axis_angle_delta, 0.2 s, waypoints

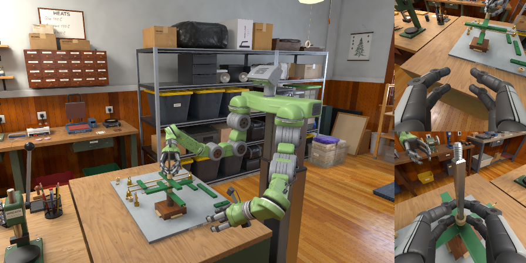R 633 -17 233, 41 73 -55, 87 -48 0, 0, tips 19 -9 144, 18 7 144, -18 17 147, -18 -17 147. L 631 388 198, 30 -78 -55, -93 -36 1, 36, tips 18 26 146, 18 -27 147, -18 -27 147, -18 26 147. Base. Camera 1112 1104 749, -48 -84 -25, -87 49 0

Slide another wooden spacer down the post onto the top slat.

right position: 0.0 0.0 -0.6; rotation: 0.20 0.92 -0.34 0.1; gripper: 0.4; thumb: 0.0 -0.5 0.1; index: 0.0 0.5 0.1; middle: 0.0 -0.5 -0.3; ring: 0.0 0.5 -0.3
left gripper: 3.7; thumb: 0.0 0.0 0.0; index: 0.0 0.0 0.0; middle: 0.0 0.0 0.0; ring: 0.0 0.0 0.0
base: 0.0 0.0 0.0
